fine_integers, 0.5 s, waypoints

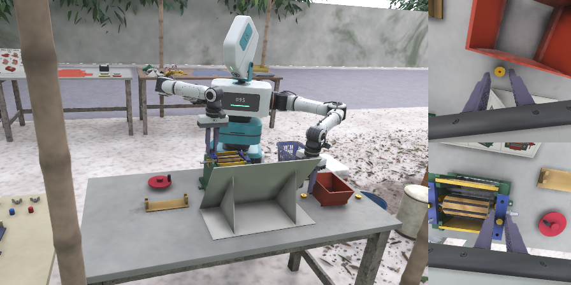R 487 -119 190, 0 0 -100, 36 -93 0, 21. L 512 317 55, 0 0 -100, 76 65 0, 40. Base. Camera 1764 -42 748, -93 -5 -37, -7 100 5
48719,-11903,19033,-30890,-5690,-13,2140,51175,31742,5548,-13074,-28507,-5,4041,0,0,0

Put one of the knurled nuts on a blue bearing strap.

48704,-11970,17929,-30912,-5617,-59,13,51195,31759,1773,-13081,-28525,-15,41,1,-3,-2
